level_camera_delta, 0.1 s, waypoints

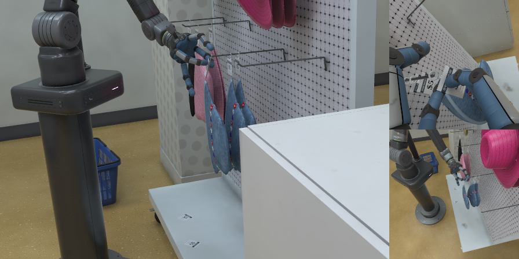R 3 402 1802, 61 39 -70, -32 92 23, 150, tips 0 -57 147, -8 1 132, 0 114 129, -19 1 151. Camera 1298, -2 32 95, 100 7 0

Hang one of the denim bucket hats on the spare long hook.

R480485490500500500500t500500500i497500498m500501499r510499497
